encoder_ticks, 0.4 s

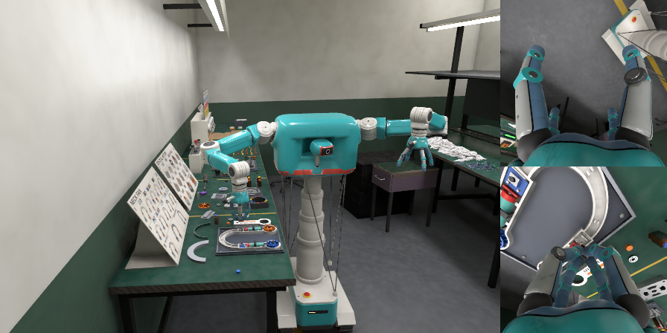R joints 47 70 -46 96 -101 89 32, 463 -413 879, 1 -1 -100, -100 0 -1, 9, tips 0 -10 124, 9 0 123, 0 13 124, -9 0 123. L joints 65 81 -39 114 -78 107 -40, 394 360 1071, 0 0 -100, 0 -100 0, 126, tips 0 73 123, 73 0 123, 0 -73 123, -73 0 123. Torso joints 436. Base. Camera 1786 -412 1516, -95 3 -30, 4 100 -2
2579,2844,1529,3141,903,3056,2416,9,0,-10,124,9,0,123,0,13,124,-9,0,123,2788,2966,1607,3340,1165,3262,1595,126,0,73,123,73,0,123,0,-73,123,-73,0,123,436,0,0,2048

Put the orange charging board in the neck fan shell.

2564,2824,1515,3124,879,3028,2411,0,0,-4,121,3,0,120,0,5,120,-4,0,120,2787,2968,1608,3340,1166,3262,1594,126,0,73,123,73,0,123,0,-73,123,-73,0,123,436,0,0,2048
